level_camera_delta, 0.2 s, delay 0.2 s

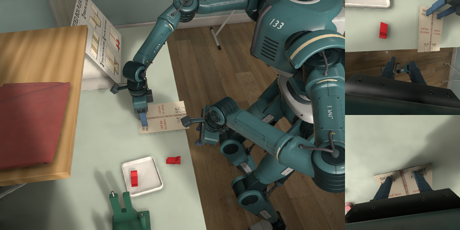R -142 853 888, 5 100 1, -11 0 99, 60. L 55 789 724, -28 88 39, 12 -37 92, 38. Base. Camera 869, -3 69 72, 100 4 0

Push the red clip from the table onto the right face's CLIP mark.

R500503501500500500501 L469492474469500490500 B500500500
